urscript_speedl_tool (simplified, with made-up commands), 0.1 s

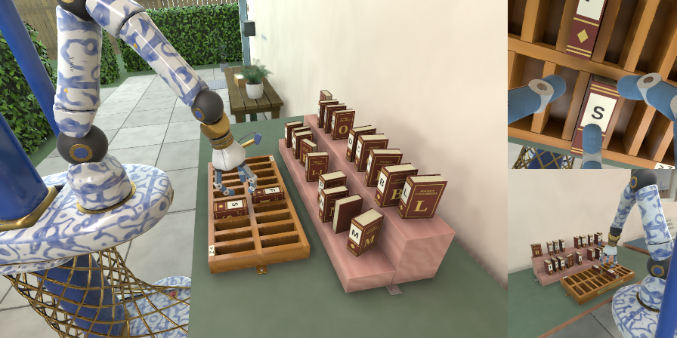R -65 448 604, 22 97 8, -8 10 -99, 48, tips 0 -33 147, 27 16 146, -27 16 146. Base. Camera 1430, -4 55 84, 100 7 0

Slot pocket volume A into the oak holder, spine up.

speedl(in_tool([0.090, -0.208, -0.002, -0.12, 1.13, 0.30]), a=5)
rq_move(165)
set_thumb([0.000, 0.000, 0.000])
set_index([0.000, 0.000, 0.000])
set_middle([0.000, 0.000, 0.000])
set_base([0.000, 0.000, 0.00])
